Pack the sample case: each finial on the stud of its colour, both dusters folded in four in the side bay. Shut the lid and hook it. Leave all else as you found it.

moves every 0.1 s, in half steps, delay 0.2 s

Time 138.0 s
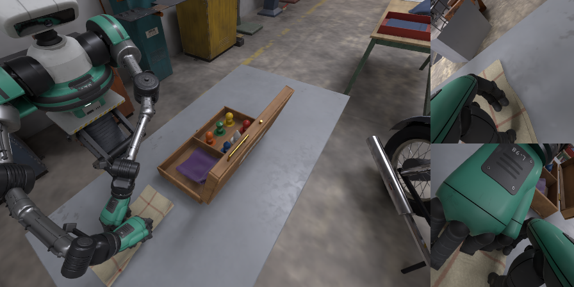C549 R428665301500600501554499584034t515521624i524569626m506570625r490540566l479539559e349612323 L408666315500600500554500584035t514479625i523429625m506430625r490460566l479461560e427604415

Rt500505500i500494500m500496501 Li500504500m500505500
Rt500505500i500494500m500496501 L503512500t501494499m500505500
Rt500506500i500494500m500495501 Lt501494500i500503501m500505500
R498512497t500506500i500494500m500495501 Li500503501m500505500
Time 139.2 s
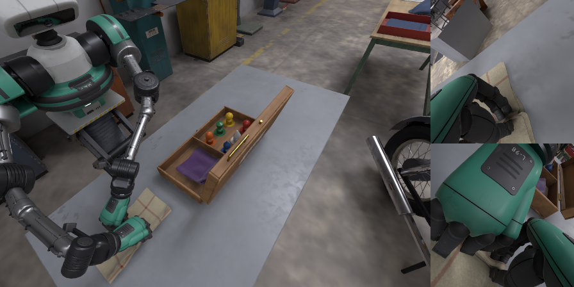C549 R428665302500600501554500584009t515528625i525551626m506552625r490540566l479539559e349611323 L408666315500600500553500585007t515467625i523443626m506446626r490460566l479461560e427604415

Rt501524493i497491496m499494496r500500497 Li500506499m500502498
R499514498i497490496r500500497l501500497 L503512500i500505499m500501499
Rr500500497 Lt500494499i500501500m499503499
R499510498t500518494r500500497l501501498 Lt501488497i499503499m499507498r500500499l500500499
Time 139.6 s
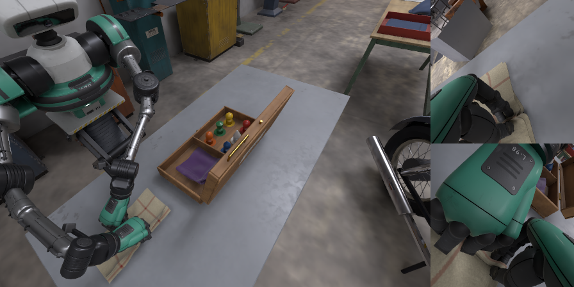C549 R427665301500600500554500584004t516532624i524550625m506552624r490540564l479539558e349611323 L408666314500600500553499585004t515468625i524449625m507449626r490460566l479461560e427604415

R499512498501500502500r500500497l500500498 L503512500t502482494i498506497m499510495r500500497l501500497
Rr500500497l500500498 Lt502479493i497508497m499511495
Rl500500498 L504512502503500500500r500500497l501499497
Rr500501497l500501498 Lr500500497l501499497
